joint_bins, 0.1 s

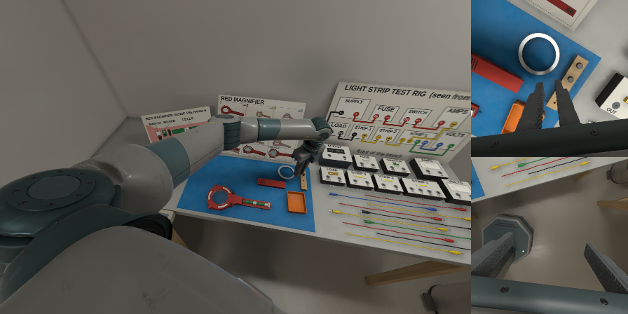R joints -15 124 15 121 -62 72 -145, 450 -428 430, 0 0 -100, 0 -100 0, 128. L joints 64 13 -77 66 -115 86 -68, 686 64 63, -2 0 -100, 87 -49 -2, 20. Torso joints 898. Base. Head 33 50. Camera 121 40 756, 54 35 -77, 55 -84 0

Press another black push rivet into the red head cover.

128 128 128 128 128 128 128 255 128 123 128 118 128 124 123 39 128 128 128 128 128 128
